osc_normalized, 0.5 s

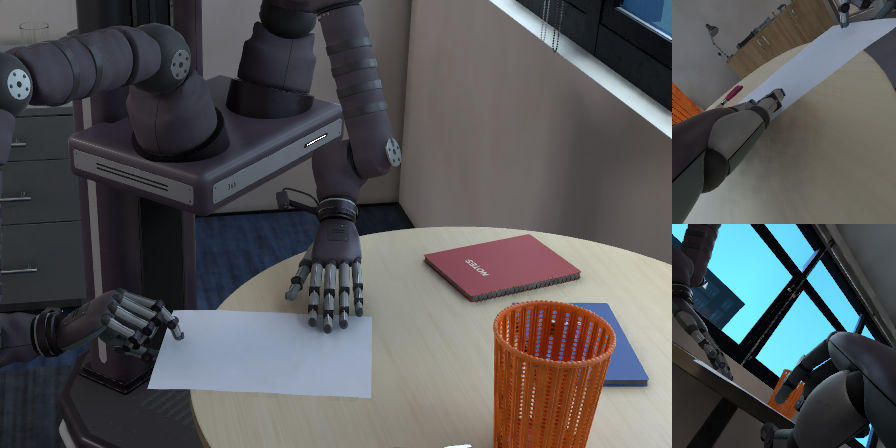R 354 -524 740, 78 45 -43, 38 22 90, 10, tips 15 23 140, 15 61 140, 7 35 79, -9 32 70, -22 32 63. L 451 -270 697, 13 -21 -97, -49 84 -25, 32, tips 61 -118 83, 27 -159 110, 4 -171 116, -19 -162 111, -41 -133 100. Camera 1252 -1554 1589, -47 77 -43, 84 54 4

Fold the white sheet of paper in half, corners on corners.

[0.034, 0.015, -0.003, 0.000, 0.000, 0.000, 0.91, 0.001, 0.028, -0.004, 0.001, -0.031, 0.003, 0.000, 0.000, 0.000, 0.000, 0.000, 0.010, 0.000, 0.000, 0.000, 0.000, 0.000, 0.000, 0.000, 0.000, 0.000, 0.70, 0.000, 0.000, 0.000, 0.000, 0.000, 0.000, -0.006, 0.003, 0.006, 0.000, 0.000, 0.000, 0.000, 0.000, 0.000]
